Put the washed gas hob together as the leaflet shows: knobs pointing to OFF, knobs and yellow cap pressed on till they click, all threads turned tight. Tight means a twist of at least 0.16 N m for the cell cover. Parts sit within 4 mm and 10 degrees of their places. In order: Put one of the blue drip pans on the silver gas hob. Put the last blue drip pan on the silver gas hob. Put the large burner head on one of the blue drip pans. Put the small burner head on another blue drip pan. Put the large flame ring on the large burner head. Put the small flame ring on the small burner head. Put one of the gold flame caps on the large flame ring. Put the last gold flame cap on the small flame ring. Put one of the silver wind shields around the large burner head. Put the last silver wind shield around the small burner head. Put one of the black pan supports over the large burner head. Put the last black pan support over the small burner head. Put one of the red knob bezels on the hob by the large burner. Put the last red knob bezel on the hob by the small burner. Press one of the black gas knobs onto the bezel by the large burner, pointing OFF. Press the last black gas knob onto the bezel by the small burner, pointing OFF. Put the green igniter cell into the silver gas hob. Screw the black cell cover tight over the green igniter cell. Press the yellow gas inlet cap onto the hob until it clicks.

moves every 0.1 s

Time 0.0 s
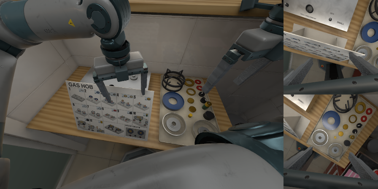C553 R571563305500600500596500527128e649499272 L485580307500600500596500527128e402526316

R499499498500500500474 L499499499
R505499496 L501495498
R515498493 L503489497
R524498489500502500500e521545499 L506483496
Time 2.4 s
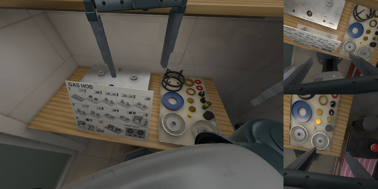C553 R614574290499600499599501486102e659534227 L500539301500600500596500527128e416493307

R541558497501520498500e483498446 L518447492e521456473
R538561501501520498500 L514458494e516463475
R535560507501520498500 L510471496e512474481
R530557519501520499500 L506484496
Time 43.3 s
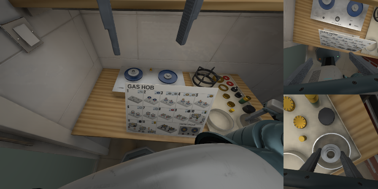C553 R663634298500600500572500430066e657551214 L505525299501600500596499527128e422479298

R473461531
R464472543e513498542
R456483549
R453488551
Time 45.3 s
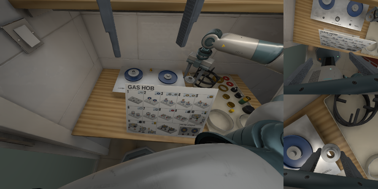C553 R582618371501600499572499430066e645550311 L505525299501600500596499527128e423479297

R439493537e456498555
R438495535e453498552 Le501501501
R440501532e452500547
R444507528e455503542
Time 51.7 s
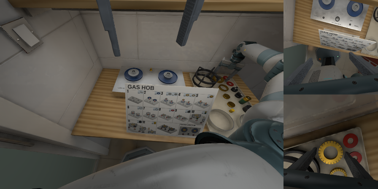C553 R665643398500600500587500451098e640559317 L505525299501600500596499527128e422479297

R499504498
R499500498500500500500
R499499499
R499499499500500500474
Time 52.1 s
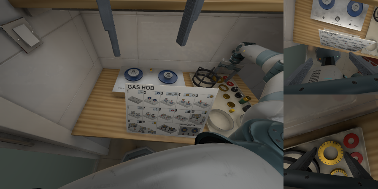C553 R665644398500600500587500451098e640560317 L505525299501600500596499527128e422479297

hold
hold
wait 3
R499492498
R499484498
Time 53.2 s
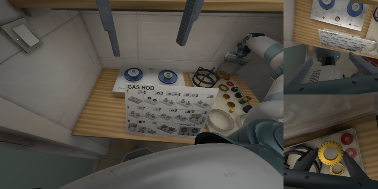C553 R665629398500600500587500451085e642555315 L505525298501600500596499527128e422479296

R482434498
R466445498500502500500
R448463498500503500500e503488495
R436479498500504500500e502493496
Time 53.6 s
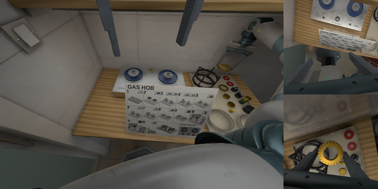C553 R654613398501600501586500449085e644549312 L505525299501600500596499527128e422479297

R428490497499504501500e499496500
R424495497499504501500e496499505
R423498497499504501500e493501510
R422498498500504501500e490500514
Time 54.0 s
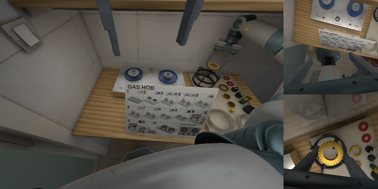C553 R631611397501600500584499445085e644548312 L505525299501600500596499527128e422479296

R423499498500504501500e488500516
R423498497500504501500e485499520
R422499497500504501500e482500523
R422499497500504501500e480500524
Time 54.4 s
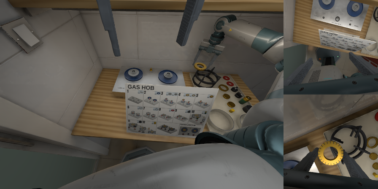C553 R607611397501600500581499442085e640548317 L505525298501600500596499527128e423479296

R423499497500504501500e476500528
R424499497500504501500e473500530
R424499497500504501500e470499531
R424499498500504500500
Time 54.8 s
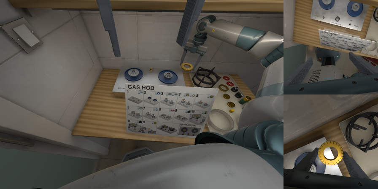C553 R582612397500600500578500438085e633548326 L506525298501600500596499527128e423479296

R424499498500504500500
R424499498500504500500
R424500497500504501500
R424500497500504501500
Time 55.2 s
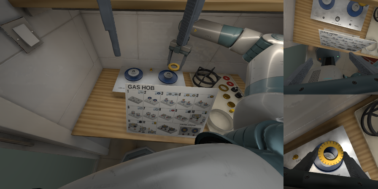C553 R558612396501600500575499434085e621547336 L506525298501600500596499527128e423479296

R424500497500504501500e452499531
R424500497500504500500e449499530
R424499498500504500500e445499529
R424499497501504500500e443499527
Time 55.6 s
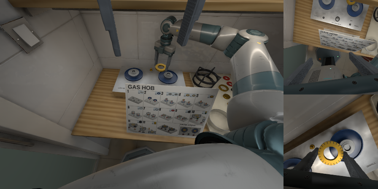C553 R534613396501600499572499431085e605547346 L506525298501600500596499527128e423479296

R424500497501504500500e442501524
R424500497501504500500e438499522
R424500497500504501500
R425500498500504501500
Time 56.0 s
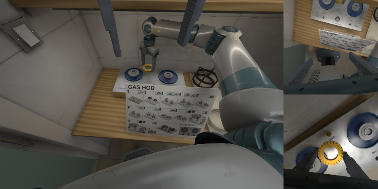C553 R509614396501600499569499427085e586547354 L506525298501600500596499527128e424479296

R428504498501504501500
R432509497501504500500
R445511497501503500500
R460509498
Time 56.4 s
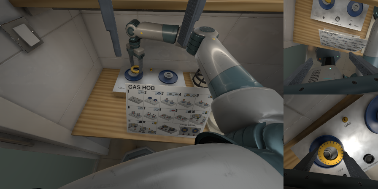C553 R489617395501600500566499425085e567548357 L506525298501600500596499527128e424479296

R477505499
hold
hold
R499498498500501500500
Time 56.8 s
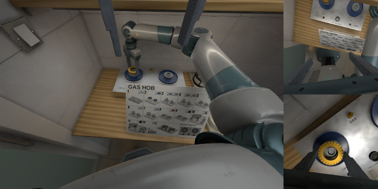C553 R485618395500600500565500424085e561549358 L506525298501600500596499527128e424479296

hold
hold
R500498499
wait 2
R501498499
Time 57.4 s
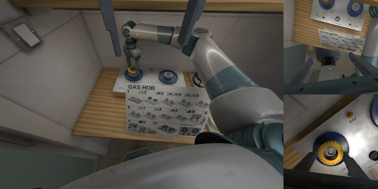C553 R485618395500600500565500424085e561549358 L506525298501600500596499527128e424479296

hold
hold
hold
R500502498
R501506498
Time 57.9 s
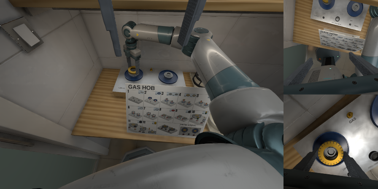C553 R485618395500600500565500424085e561549358 L506525298501600500596499527128e424479296

R501508498
R501507498
R500505498
R500504499
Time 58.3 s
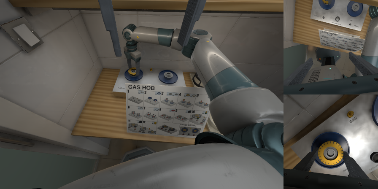C553 R486621395500600500565500424085e562551358 L506525298501600500596499527128e424479296

R499502499
hold
hold
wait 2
R500500498500500500513
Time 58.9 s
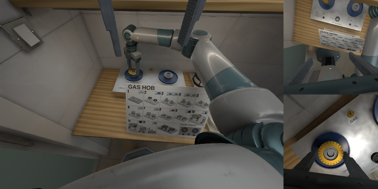C553 R485622395500600500565500424085e562552358 L506525298501600500596499527128e424479296

hold
hold
R500499499
R499495499
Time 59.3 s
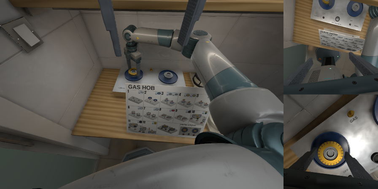C553 R486622395500600500565500424098e562552358 L506525298501600500596499527128e424479296

R499489499
R507480498
R521472496
R539471494
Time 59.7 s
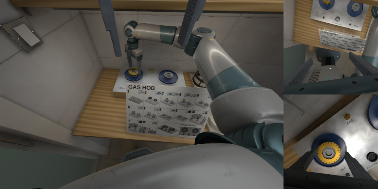C553 R489616395500600500565500424098e564549358 L506525298501600500596499527128e424479296

R555479491
R565487490500500500486
R571494490
R572497490
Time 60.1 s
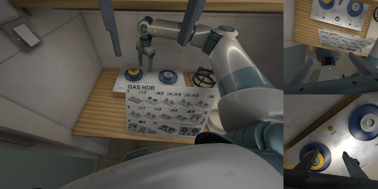C553 R509612392500600501565501424084e583547355 L506525298501600500596499527128e424479296

R573499490
R572499489e561499476
R573499489
R573498489
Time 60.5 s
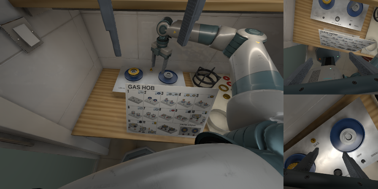C553 R533612389500600501565501424084e604547347 L506525298501600500596499527128e423479296

R573498489
R572498489
R572499489
R572499489
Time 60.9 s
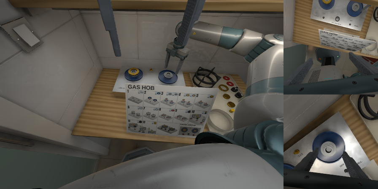C553 R557612386500600500565500424084e622547336 L506525298501600500596499527128e423479297

R573499489
R573498489
R573498489
R572498490e534499460
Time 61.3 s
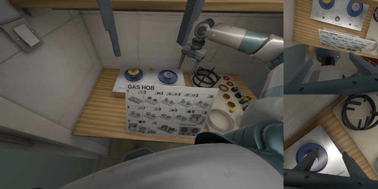C553 R580612383500600500565500424084e636549322 L506525298501600500596499527128e423479297

R572498490
R572498490
R573498489
R573499489
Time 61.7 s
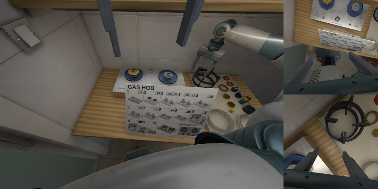C553 R604612380500600500565500424084e647549309 L506525299501600500596499527128e423479297

R573499489
R573499489
R573498489
R573498489
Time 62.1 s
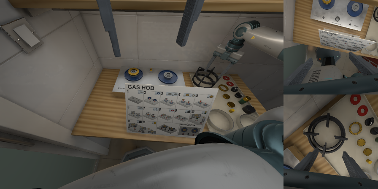C553 R628612377500600500565500424084e653549297 L505525299501600500596499527128e423479297

R572499489
R572501489
R571504490
R566515490
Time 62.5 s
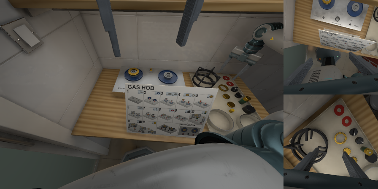C553 R651613375499600500565500424084e656549290 L505525299501600500596499527128e422479297

R555530492
R539545493
R522555496
R510554498
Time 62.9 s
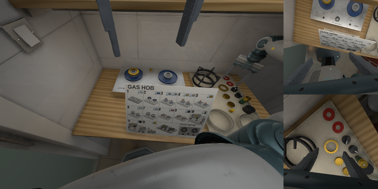C553 R663628373500600500565500424084e657551288 L505525299501600500596499527128e422479297

R503544499
R500529499
hold
R499505498
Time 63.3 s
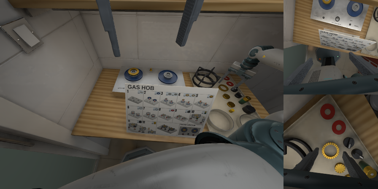C553 R664637373500600500565500424084e656552289 L505525299501600500596499527128e422479297

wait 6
R499498499
hold
hold
R499507499
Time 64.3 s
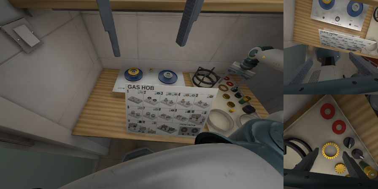C553 R664638373500600500565500424084e656552289 L505525299501600500596499527128e422479297

R499515499
R499519498
R499516499
R498509499
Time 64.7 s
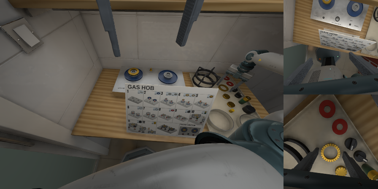C553 R664643373500600500565500424084e656553290 L505525299501600500596499527128e422479297

R498504499
R499501499
hold
hold
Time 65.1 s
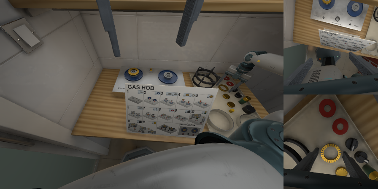C553 R664644373500600500565500424084e656553291 L505525299501600500596499527128e422479297

R499499499500500500470
hold
hold
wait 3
R499492498
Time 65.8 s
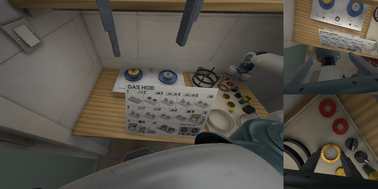C553 R663645373500600500565500424065e656553291 L505525299501600500596499527128e422479297

R499485498
R498469499
R495455500
R491441500
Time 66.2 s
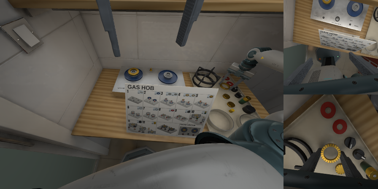C553 R663637373500600500565500424065e656552289 L505525299501600500596499527128e422479297

R487435500
R480434501
R473440502
R459457505
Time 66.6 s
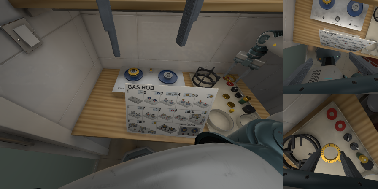C553 R658617374500600500565500424065e657550288 L505525299501600500596499527128e422479297

R445476507
R435490508
R431496508
R429498508
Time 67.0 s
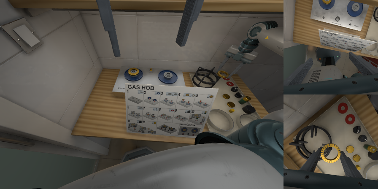C553 R639611376501600500565500424065e655550293 L505525299501600500596499527128e422479297

R429498507
R429498507e485500531 Le501501501
R430498508
R430499508
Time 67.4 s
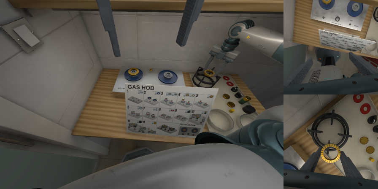C553 R616611379501600500565500424065e651550302 L505525299501600500596499527128e422479297

R429499508
R429500508
R429501508
R429502508
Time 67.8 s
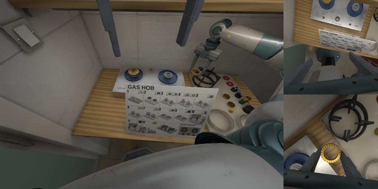C553 R594612382501600500565499424065e643551314 L505525299501600500596499527128e423479297

R429503508e467501541
R429503508
R430503508
R433506507
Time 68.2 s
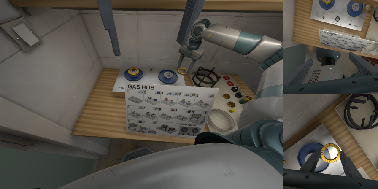C553 R571613385501600500565499424065e632551327 L506524298501600500596499527128e423479296

R439510507
R451511505
R464509503
R479505501
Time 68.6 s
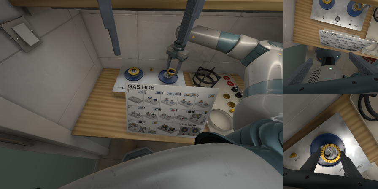C553 R555616388501600500565499424065e622553336 L506524298501600500596499527128e423478296

hold
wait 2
R499499499
hold
hold
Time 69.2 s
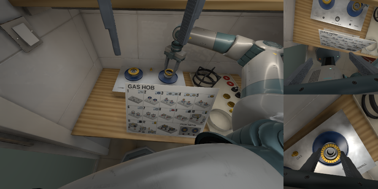C553 R552617388500600500565500424065e620554337 L506524298501600500596499527128e423478296

R499503499
R498506499
R498508499
R498507499
